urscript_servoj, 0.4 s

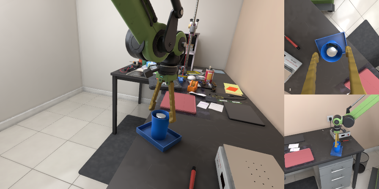R joints 72 31 134 1 90 7, 257 -649 108, -1 0 -100, 98 18 -1, 96. Torso joints 182. Camera -157 -332 385, 81 -45 -37, -46 -89 7
servoj([1.2570, 0.5333, 2.3461, 0.0094, 1.5685, 0.1297])
rq_move(0)
set_torso([0.182])

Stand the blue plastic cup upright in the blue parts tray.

servoj([1.2585, 0.4346, 2.1995, 0.0094, 1.5679, 0.1282])
